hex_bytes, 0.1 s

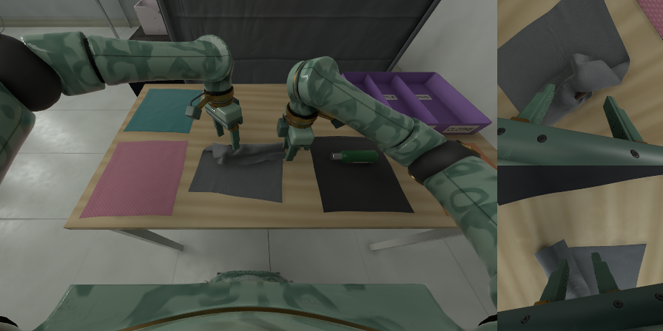R 115 389 300, -2 100 0, 6 0 -100, 34. L -63 384 343, 5 99 -14, -63 13 77, 73. Base. Head 0 57. Camera 464, 0 84 54, 100 0 0

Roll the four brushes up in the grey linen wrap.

81C7D78257FE7FE7E8B028287EE80B7E47E47295F7800800800800800
